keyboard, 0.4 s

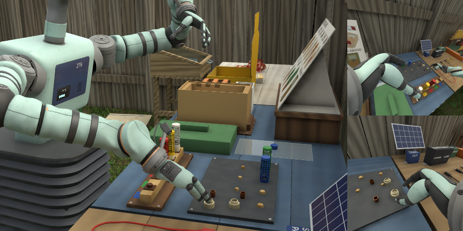R 61 458 909, 55 76 34, 52 0 -85, 21, tips 13 16 104, 13 62 105, 5 37 62. L 44 165 1340, -37 62 -69, -92 -13 38, 81, tips 13 10 103, 18 -89 104, 3 -89 105. Base. Camera 1351, 0 29 96, 100 0 0

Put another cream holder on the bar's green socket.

R> d13 f17 w7 x1
